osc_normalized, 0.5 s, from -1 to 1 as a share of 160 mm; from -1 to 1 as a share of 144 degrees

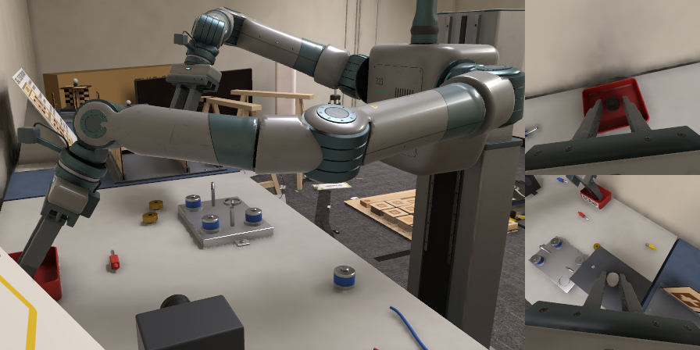R 643 -124 153, 43 26 -87, 51 -86 0, 29. L 949 211 28, 54 -2 -84, -4 -100 0, 48. Base. Camera 842 933 371, -35 -89 -29, -93 37 -1

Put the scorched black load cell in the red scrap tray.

[0.000, 0.000, 0.000, 0.000, 0.000, 0.000, 1.00, 0.000, 0.004, 0.145, 0.000, 0.000, 0.000, 0.26, 0.000, 0.000, 0.000]
